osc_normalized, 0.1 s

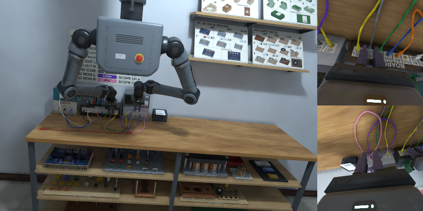R 314 -84 960, 42 -3 -91, 8 100 0, 20. L 464 120 870, 43 0 -90, 1 100 1, 20. Base. Camera -1288 -31 1549, 94 -12 -32, -9 -99 11

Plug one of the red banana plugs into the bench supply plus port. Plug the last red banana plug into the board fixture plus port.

[-0.007, 0.001, -0.007, -0.001, 0.002, -0.093, 0.57, -0.080, 0.055, 0.048, 0.016, -0.001, 0.089, 0.57, 0.000, 0.000, 0.000]
